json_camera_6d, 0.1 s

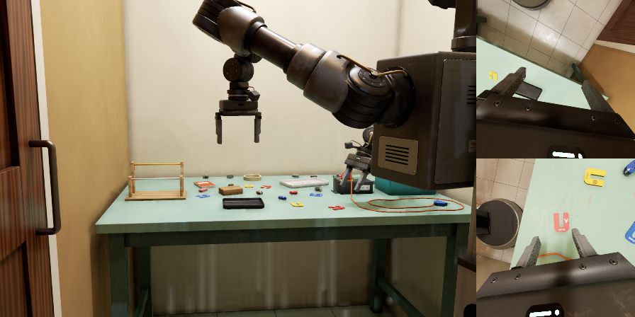R 431 104 1507, -44 90 -5, -52 -20 83, 62. L 1 -59 1207, 0 99 15, -94 5 -32, 110. Base. Camera 416, 0 -99 -15
{"right": {"position": [0.431, 0.104, 1.507], "rotation": [-0.735, -0.389, -0.555, -0.519, -0.202, 0.830], "gripper": 0.062}, "left": {"position": [0.001, -0.059, 1.207], "rotation": [0.328, 0.141, -0.934, -0.945, 0.047, -0.325], "gripper": 0.110}, "base": [0.000, 0.000, 0.000]}

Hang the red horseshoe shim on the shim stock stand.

{"right": {"position": [0.398, 0.136, 1.511], "rotation": [-0.768, -0.456, -0.450, -0.426, -0.162, 0.890], "gripper": 0.062}, "left": {"position": [0.001, -0.059, 1.207], "rotation": [0.328, 0.141, -0.934, -0.945, 0.047, -0.325], "gripper": 0.110}, "base": [0.000, 0.000, 0.000]}
